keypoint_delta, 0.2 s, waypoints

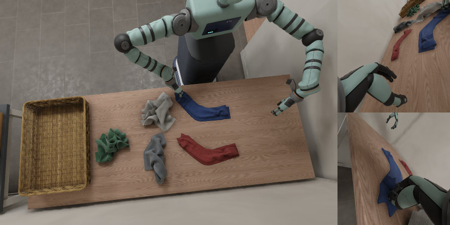R 54 1175 361, 13 98 -16, 64 -20 -74, 0, tips 12 41 101, 17 46 104, 3 45 103. L 604 1035 230, -1 100 0, 61 0 79, 46, tips 13 -10 105, 18 -69 106, 3 -69 106. Base. Camera 1186, -1 98 20, 100 1 0

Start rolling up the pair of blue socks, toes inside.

R504495495494500508494502508t501503499i500494498m500500500 L499500500504500504500500496t500500500i500500500m500500500 B500500500
